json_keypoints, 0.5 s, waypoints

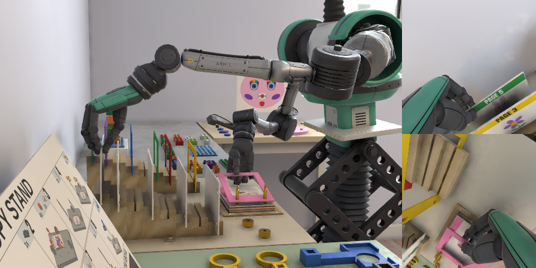R 356 111 60, 19 97 -16, 15 -19 -97, 0, tips 16 41 124, 22 55 125, 4 53 125, -13 51 122, -27 51 109. L 704 380 198, 16 -1 -99, -99 3 -16, 0, tips 15 -39 124, 21 -53 125, 4 -52 126, -12 -52 122, -28 -50 109. Base. Camera 663 1334 391, -17 -97 -17, -99 17 1
{"right": {"points": [333.6, -5.6, 80.2, 354.6, 112.5, 70.2, 357.6, 108.7, 50.8], "thumb": [15.5, 41.1, 124.1], "index": [21.6, 54.5, 125.4], "middle": [4.5, 52.9, 124.9], "ring": [-12.7, 50.7, 121.7], "little": [-27.3, 50.9, 109.5]}, "left": {"points": [685.0, 380.9, 316.5, 694.1, 380.0, 196.4, 713.9, 379.5, 199.6], "thumb": [15.2, -39.1, 124.3], "index": [20.7, -52.6, 124.9], "middle": [3.8, -52.1, 125.5], "ring": [-12.3, -52.1, 121.7], "little": [-27.9, -49.7, 108.8]}, "base": [0.0, 0.0, 0.000]}

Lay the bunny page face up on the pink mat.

{"right": {"points": [340.6, -5.7, 95.2, 357.7, 107.5, 57.3, 357.8, 97.8, 35.8], "thumb": [15.8, 37.3, 124.6], "index": [21.7, 57.9, 125.5], "middle": [3.9, 55.8, 124.9], "ring": [-12.8, 53.4, 121.3], "little": [-27.3, 54.5, 109.5]}, "left": {"points": [697.2, 384.9, 414.9, 693.2, 380.7, 294.6, 713.3, 377.9, 295.8], "thumb": [16.4, -54.8, 118.6], "index": [19.8, -45.3, 121.2], "middle": [4.2, -46.8, 122.6], "ring": [-12.1, -49.3, 120.3]}, "base": [0.1, 0.0, 0.000]}
